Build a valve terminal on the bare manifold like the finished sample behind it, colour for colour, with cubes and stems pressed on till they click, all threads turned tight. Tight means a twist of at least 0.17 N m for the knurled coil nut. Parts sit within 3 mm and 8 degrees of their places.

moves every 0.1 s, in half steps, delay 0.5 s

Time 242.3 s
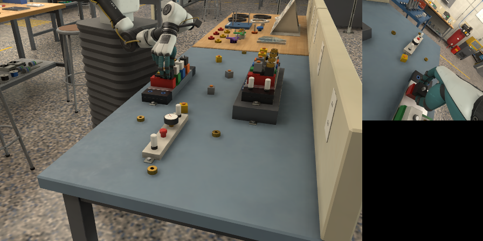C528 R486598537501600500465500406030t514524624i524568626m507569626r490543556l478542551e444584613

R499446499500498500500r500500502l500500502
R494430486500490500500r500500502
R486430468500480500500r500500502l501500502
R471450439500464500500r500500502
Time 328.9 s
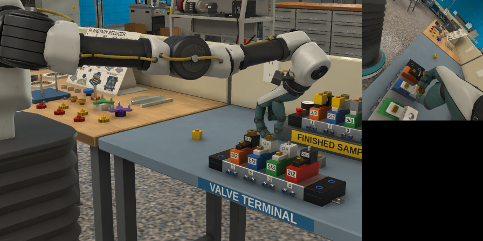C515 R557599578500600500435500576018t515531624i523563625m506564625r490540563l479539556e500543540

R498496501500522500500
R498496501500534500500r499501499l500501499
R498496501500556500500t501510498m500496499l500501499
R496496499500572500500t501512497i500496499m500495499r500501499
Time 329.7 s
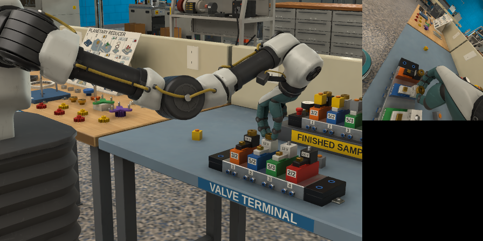C515 R557599578500600500462500592018t515530624i523563624m506563625r490541557l479540551e496565530

R495496503500610500500t501511497i499496499
R497496503500610498500t502512497m499494498
R498496501500612500500
R498496501498610500500t502513496i499495499m500493498
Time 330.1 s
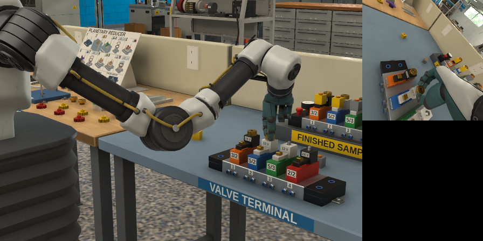C515 R557599578500600499520501598017t515531624i524563625m507564625r490543556l478542551e489580522

R498496501498610501500
R497496503498610501500
R498496501498610501500
R498496501498610500500
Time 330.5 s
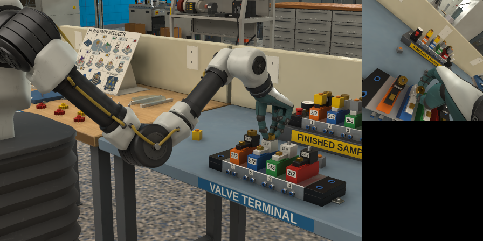C515 R556599578500600501583500555018t514531624i524563625m506564625r490543556l478542551e477590529

R498496501498604500500
R498496501498592501500
R498496501500582502500
R498494501500568502500
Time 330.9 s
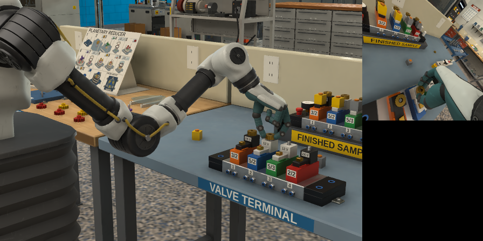C515 R556599578500600501599500490017t514531624i523563625m507564625r490543556l478542551e471586545

R498494501500556502500
R496496499500544502500t504512497
R496494499500526500500
hold
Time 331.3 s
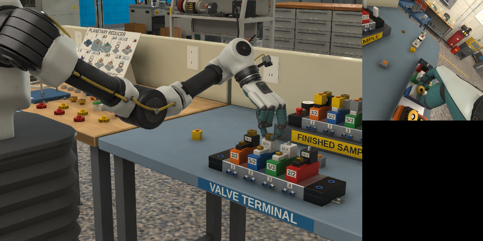C515 R557599579501600501566500425017t514531624i523563625m507564625r490543556l478542551e476572556

hold
Rm499493497
R496496501501496502500t501506499i500497500m500496499
R496496501501488502500t500499500i500501500m501500500
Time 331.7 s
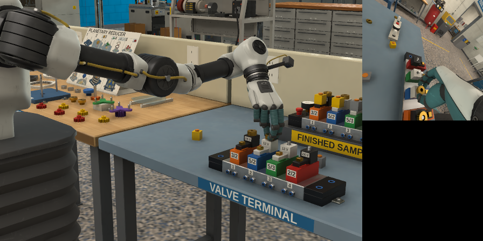C515 R557599579501600500522500403017t513531624i523563625m507564626r490543556l478542551e483554561

R496496501500470500500t500497500i500502500m501502500
R496496501500454500500t500496500i500504500m500504500
R494496499500444502500
R496496499500438500500m500502500
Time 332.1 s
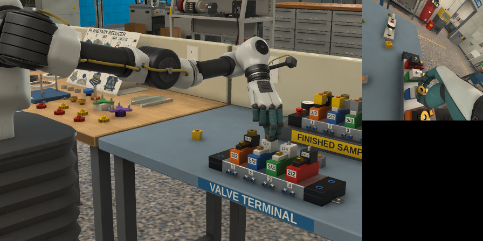C515 R557599579501600500518500402017t514531624i523563625m506564625r490543556l478542551e483552561

R496498499500424500500t500498500r500499502l500499501
R496496499500410500500r500498504l501498503
R497496497498398500500t501499500m499500499r500499503l501497504
R497496497499396498500t501499500i500501500r500499506l501499505
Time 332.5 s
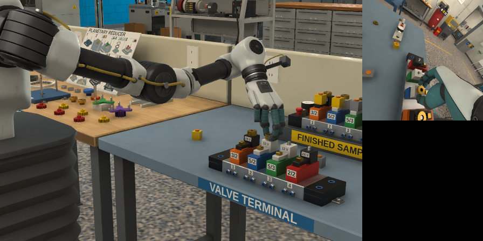C515 R557599579501600500537500407023t514528624i524566625m507567626r490543556l478542551e480562559

R496496499500394498500
R496496499500394500500r500499505l500499502
R496496499500394500500r500500502l500500502
R498496500500394500500r500500502l500500502
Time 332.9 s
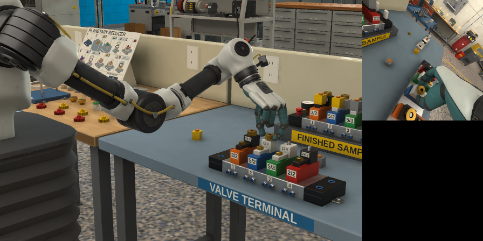C515 R557599579500600501573501432027t514526624i524568625m507569626r490542557l478541552e474578553

R498496500500394500500
R496496499500396500500
R496496499502394500500
R498494500501396502500
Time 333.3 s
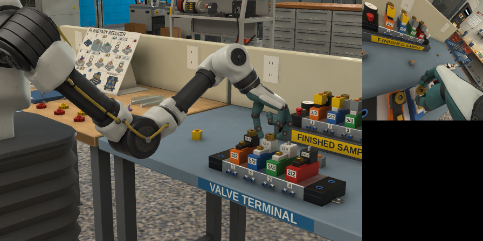C515 R556599578500600500600500509029t515525624i524569625m506569625r490540564l479539557e472589540

R500494498500396502500
R500494500500398502500
R498494500502410500500
R496494499502424500500
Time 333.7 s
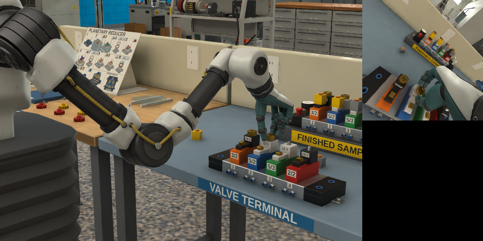C515 R556599578501600499566500575029t515525624i524569625m506569625r490540566l478539559e480588525

R496496499500434500500
R496496499500450500500
R496496501500468500500
R496496499500478500500
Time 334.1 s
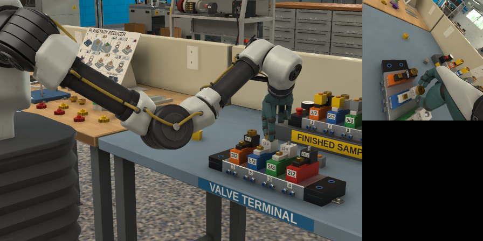C515 R557599578501600499507501600029t515525624i524569625m506569625r490540566l478539559e492576524

R496494499500480498500
R496494499499482498500
R494496499498484500500e512410527
R492494500500488500500e510418521
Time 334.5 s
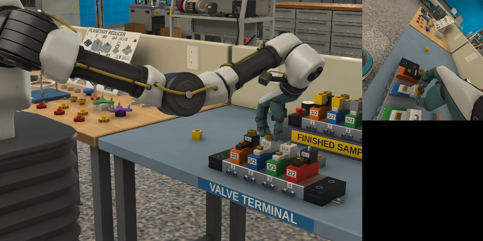C515 R557599578500600500452500588029t515525624i524569625m506569625r490540566l478539559e497560533

hold
hold
hold
hold
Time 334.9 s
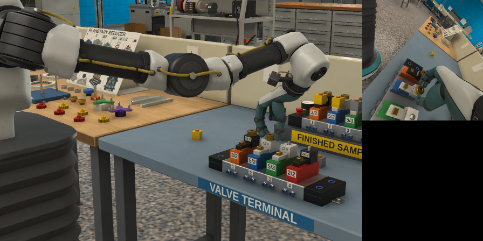C515 R557599578500600501441499581029t515525624i524569625m506569625r490540566l478539559e499550537

hold
Rt500504500i500495500m500496500
R492496498e499518496
Rt500504500i500494500m500496500e497526493
R493496496t500504500m500496500
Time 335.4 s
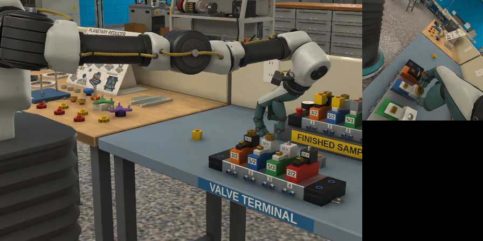C515 R557599578500600501435500576029t515525624i524569625m506569625r490540566l478539559e500539540

Rt500501500i500499500m501500500
Rt501505499i499497499m500499500r500500499l500500499
Rt501509497i499495498m500497498r500500497l501500497
hold
R494496499500504500500t501509498i499493499m500495499r500500497l501501497e499518496
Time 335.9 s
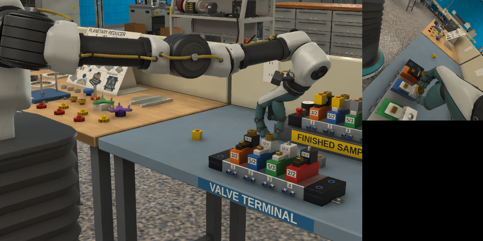C515 R557599578500600500436500576021t515528624i524564626m506565625r490540566l478539559e500542540

R494496499500512500500m500496499r500500497e493556484
R494496499500518498500i499493498r500500497l500500498
R494496499500520498500t502511497m500495498r500500497l500500498
R494496499500522500500t503512497i499493498r500500497l500500498
R494496499500522500500t503511497l500501498
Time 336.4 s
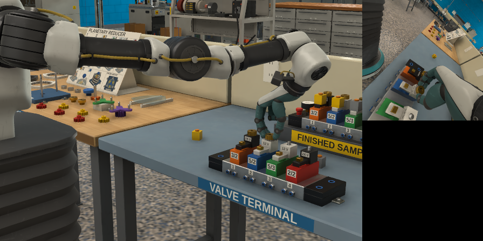C515 R557599578500600500436500576018t515530624i524563625m506564624r490540564l479539557e500543539

R494496499500522500500t503509498i499494499m499496499r500501498l500501498
R494496499500524500500t503511497i499494498m499495498
R494496499500542500500t503512497i499493498r500501498l500501499
R494496499500562500500t504514496i498492497m500494498r499501499
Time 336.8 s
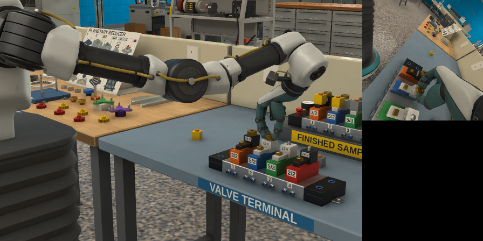C515 R557599578501600500444500583018t514530624i524562626m506563625r490540560l479540554e498556535

R494496499500578500500r499501499
R494496501500592500500r499501499
R494496501500604500500r500501499
R494496501500610500500
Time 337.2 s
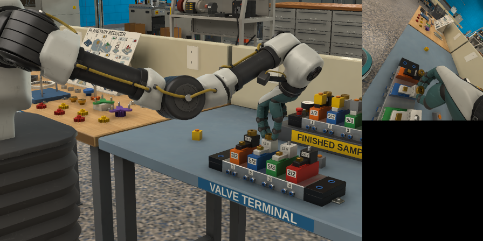C515 R557599578500600500459500591018t514530624i524562626m506563625r490541557l478541552e496564531

R496496501500612500500
R495496503500610500500
R495496503500610500500
R496496501498612500500
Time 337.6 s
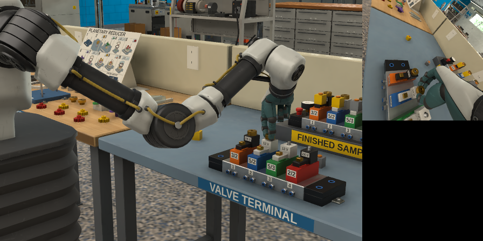C515 R557599578500600500509500600017t514531624i524563626m506563625r490542556l478542551e490579522

R496496501498610500500
R495496503498612500500
R495496503498612500500
R495496503498612500500t502512497m500493497
